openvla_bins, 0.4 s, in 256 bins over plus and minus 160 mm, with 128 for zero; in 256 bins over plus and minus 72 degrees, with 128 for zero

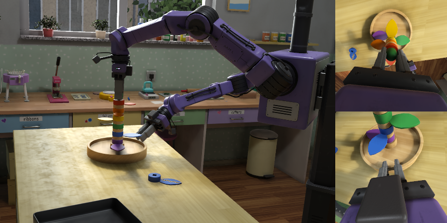R -109 101 1681, -66 63 -41, -65 -21 73, 20. L -183 -61 1570, -6 97 23, 0 -23 97, 29. Camera 543, 6 -97 -23

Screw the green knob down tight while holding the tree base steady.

128 128 128 128 128 128 54 128 128 129 126 161 136 60
